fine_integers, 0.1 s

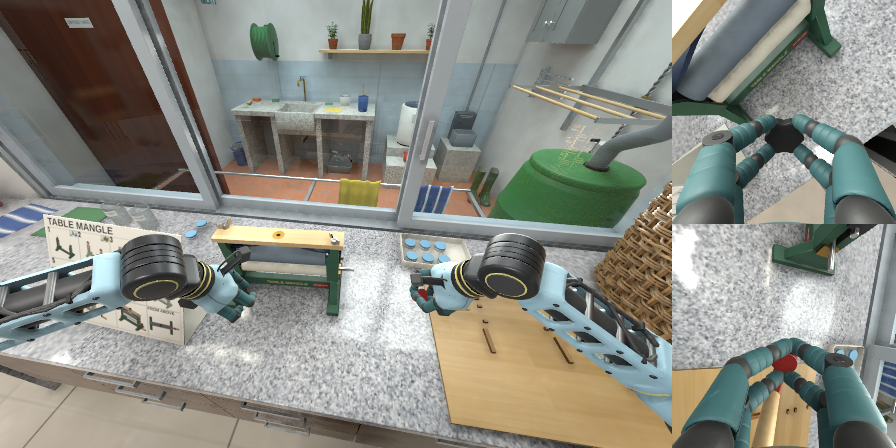R 412 -199 192, 37 20 -91, 93 -4 37, 0, tips 20 2 127, 19 10 133, -19 5 129, -19 -6 130. L 414 203 194, 37 -15 -92, -73 -66 -19, 16, tips 19 16 130, 19 -16 130, -19 -17 131, -19 18 131. Base. Camera 138 -1 633, 76 -1 -65, -2 -100 0
41166,-19876,19159,20890,20881,6207,0,1989,225,12721,1857,1028,13251,-1857,481,12894,-1857,-578,12956,41444,20297,19385,-27698,12932,-6409,1576,1916,1608,13013,1857,-1588,12992,-1857,-1729,13087,-1857,1840,13066,0,0,0

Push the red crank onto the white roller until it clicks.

41967,-19244,18576,21474,21273,7294,0,1872,1171,12192,1857,-1763,11598,-1857,-1388,11714,-1857,1508,11671,42315,19832,21491,-28926,10999,-5736,45,1716,-1258,11549,2257,2712,9492,-1457,2972,9286,-1457,-2858,9168,10,-2,-2
